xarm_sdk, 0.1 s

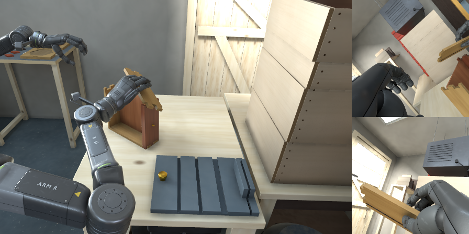R 551 -128 260, 88 30 -37, 44 -18 88, 4, tips 16 41 123, 22 60 123, 3 58 120, -12 81 122, -28 83 109. L 488 205 293, 52 -42 -74, -54 51 -67, 56, tips 15 -11 124, 21 -82 125, 4 -82 125, -13 -83 122, -28 -85 109. Base. Camera 96 -798 642, 59 61 -53, 73 -68 4
right.set_servo_cartesian([551.2, -128.0, 260.2, 112.9, -16.9, 101.8])
right.set_gripper_position(32)
right.move_thumb(16.4, 40.5, 123.2)
right.move_index(22.0, 60.4, 122.8)
right.move_middle(2.7, 57.9, 119.8)
right.move_ring(-12.5, 81.2, 121.9)
right.move_little(-27.9, 82.8, 109.2)
left.set_servo_cartesian([488.3, 205.2, 292.5, -138.2, 2.0, -131.5])
left.set_gripper_position(495)
left.move_thumb(15.2, -11.2, 124.5)
left.move_index(20.9, -81.9, 125.5)
left.move_middle(4.1, -82.4, 125.3)
left.move_ring(-12.8, -82.8, 121.6)
left.move_little(-27.7, -84.8, 109.3)
base.move(0.0, 0.0, 0.0)

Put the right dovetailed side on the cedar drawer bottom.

right.set_servo_cartesian([549.3, -92.6, 258.7, 108.0, -11.2, 110.1])
right.set_gripper_position(0)
right.move_thumb(20.0, 69.9, 108.2)
right.move_index(20.8, 46.8, 117.1)
right.move_middle(4.4, 47.8, 113.9)
right.move_ring(-12.4, 81.3, 121.9)
right.move_little(-27.8, 82.9, 109.2)
left.set_servo_cartesian([488.4, 205.1, 292.4, -138.2, 2.0, -131.5])
left.set_gripper_position(493)
left.move_thumb(15.3, -11.0, 124.5)
left.move_index(20.9, -82.1, 125.5)
left.move_middle(4.1, -81.7, 125.3)
left.move_ring(-12.7, -83.1, 121.6)
left.move_little(-27.2, -84.2, 109.4)
base.move(0.0, -0.2, 0.0)
